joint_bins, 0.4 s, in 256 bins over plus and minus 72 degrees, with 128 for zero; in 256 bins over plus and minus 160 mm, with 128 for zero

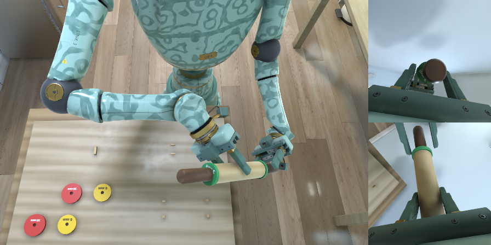R joints 65 37 -85 113 26 -60 143, 532 -46 247, 77 43 -46, 9 65 75, 45. L joints 21 -9 9 48 150 -87 11, 525 53 166, 55 -66 52, 7 66 75, 60. Torso joints 465. Base. Camera 650 -220 914, -39 11 -91, 26 97 0

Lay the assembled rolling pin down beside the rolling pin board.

128 128 128 128 128 128 128 79 126 129 128 129 129 127 129 140 128 128 128 128
